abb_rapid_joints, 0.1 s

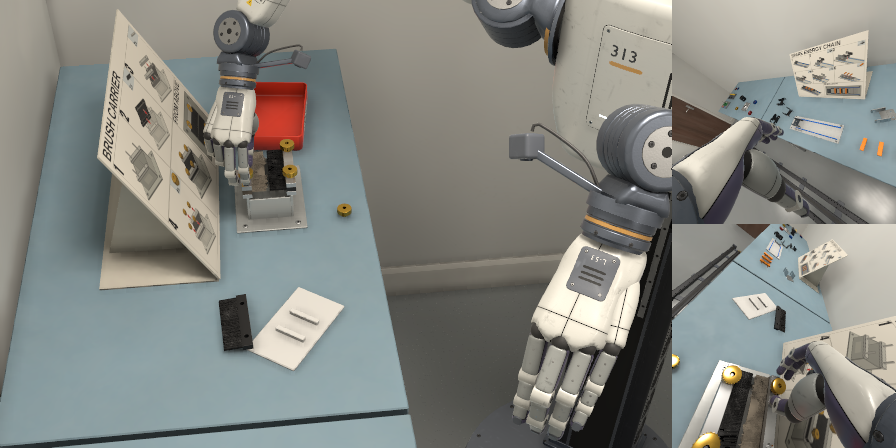R joints 48 118 -104 98 -5 33 71, 212 -606 959, 0 1 -100, 93 36 0, 31, tips 15 24 124, 24 70 125, 7 70 125, -10 40 66, -21 39 59. L joints 94 23 -66 87 59 -97 56, 629 68 1285, 0 0 -100, -100 0 0, 96, tips 15 12 123, 21 -106 124, 4 -106 125, -13 -107 122, -28 -104 102. Torso joints 808. Camera 1237 217 1998, -63 -40 -66, -52 85 -1
T_ROB_R: MoveAbsJ [48.4,118.3,-103.9,97.9,-4.7,32.6,70.9], vmax, fine, tool0;
T_ROB_R: g_MoveTo 31.2;
T_ROB_R: Set_thumb [15.0,23.7,124.3];
T_ROB_R: Set_index [24.0,70.1,125.2];
T_ROB_R: Set_middle [6.6,69.8,125.4];
T_ROB_R: Set_ring [-9.7,39.9,66.0];
T_ROB_R: Set_little [-21.0,38.7,59.5];
T_ROB_L: MoveAbsJ [94.5,22.5,-66.3,86.9,59.5,-97.1,56.2], vmax, fine, tool0;
T_ROB_L: g_MoveTo 96.0;
T_ROB_L: Set_thumb [15.1,12.0,123.1];
T_ROB_L: Set_index [21.1,-105.7,124.2];
T_ROB_L: Set_middle [4.0,-106.2,125.3];
T_ROB_L: Set_ring [-12.5,-106.9,121.5];
T_ROB_L: Set_little [-28.1,-104.4,102.2];
Set_torso [807.7];

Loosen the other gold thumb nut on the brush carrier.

T_ROB_R: MoveAbsJ [51.2,123.1,-107.4,109.5,7.1,8.6,79.2], vmax, fine, tool0;
T_ROB_R: g_MoveTo 31.4;
T_ROB_R: Set_thumb [15.1,23.8,124.3];
T_ROB_R: Set_index [24.1,69.8,125.2];
T_ROB_R: Set_middle [6.6,69.4,125.4];
T_ROB_R: Set_ring [-9.7,40.0,65.8];
T_ROB_R: Set_little [-20.7,38.6,59.4];
T_ROB_L: MoveAbsJ [94.5,22.4,-66.4,86.9,59.5,-97.1,56.2], vmax, fine, tool0;
